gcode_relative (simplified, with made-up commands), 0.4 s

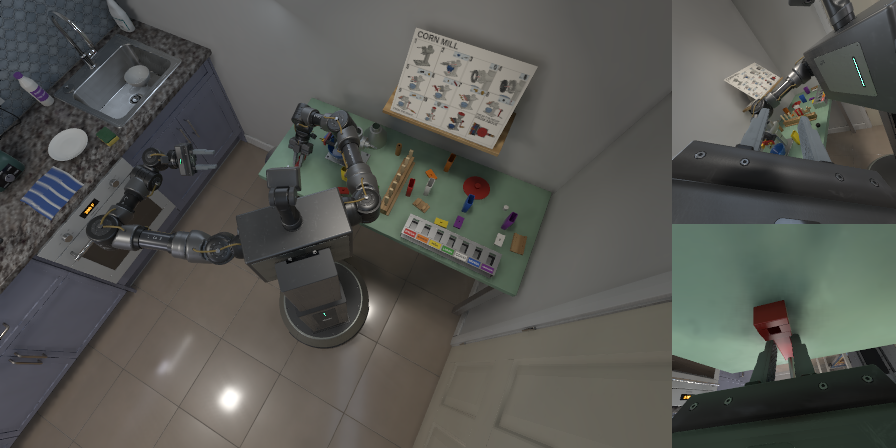R 551 -77 16, -41 40 -82, -70 -72 0, 22. L 394 223 430, -32 -95 0, -64 21 -74, 41. Base. Camera -421 -53 1489, 38 -7 -92, -29 -96 -5

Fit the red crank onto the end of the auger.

T1 G91 G1 X-0.3 Y-1.0 Z15.5 A0.0 B0.0 C0.0 S0.0
